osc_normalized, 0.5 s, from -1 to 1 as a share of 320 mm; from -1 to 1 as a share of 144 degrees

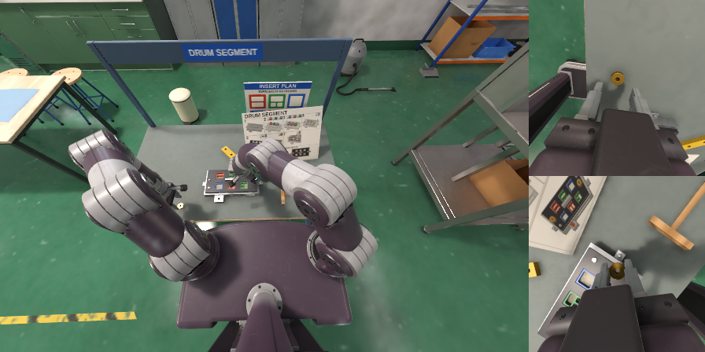R 440 31 95, 28 -30 -91, -72 -69 1, 29. L 321 422 71, 0 -1 -100, 100 -3 0, 50. Base. Camera 9 4 883, 48 -1 -88, -2 -100 0

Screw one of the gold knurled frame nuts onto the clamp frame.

[0.025, 0.039, -0.022, -0.008, -0.007, -0.007, 1.00, 0.000, 0.010, -0.056, -0.001, 0.000, 0.010, -0.07, 0.000, 0.000, 0.000]
